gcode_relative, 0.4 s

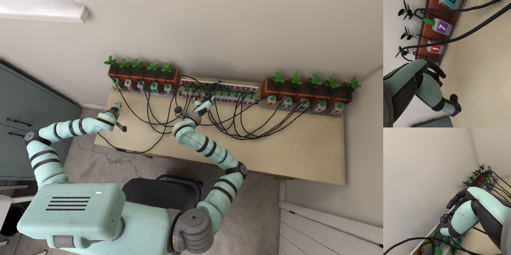R 583 -175 201, 90 27 -34, 31 -95 8, 11, tips 14 23 90, 14 56 91, 5 36 62. L 485 266 43, -3 39 -92, -100 -1 2, 27, tips 13 -12 92, 13 -67 92, 5 -37 63. Base. Camera 229 -266 940, 25 15 -96, 17 -98 -10

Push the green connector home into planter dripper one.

T1 G91 G1 X0.0 Y0.0 Z0.0 A0.0 B0.0 C0.0 S10.9
T2 G91 G1 X-30.7 Y22.5 Z33.7 A3.7 B10.4 C2.7 S18.3
T2 M100 (thumb) -0.2 -3.0 0.4
T2 M100 (index) 0.0 4.7 0.2
